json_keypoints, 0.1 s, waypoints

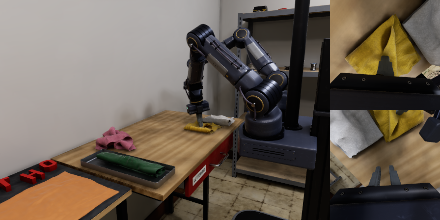R 518 -155 914, -7 14 -99, 48 87 8, 21. L 408 -14 824, -13 -11 -99, -74 -66 17, 0. Base. Camera -107 1166 1219, 52 -82 -24, -85 -53 -3
{"right": {"points": [526.6, -171.2, 1032.5, 507.7, -173.0, 912.2, 527.8, -136.9, 915.6]}, "left": {"points": [422.9, -0.8, 942.2, 400.5, -20.8, 825.6, 415.2, -7.6, 822.2]}, "base": [0.0, 0.0, 0.000]}

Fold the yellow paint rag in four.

{"right": {"points": [526.3, -172.0, 1032.4, 507.9, -173.2, 912.1, 527.5, -136.8, 915.8]}, "left": {"points": [411.4, -8.9, 946.5, 390.5, -28.2, 828.1, 421.0, -0.9, 825.4]}, "base": [0.0, -0.1, 0.000]}
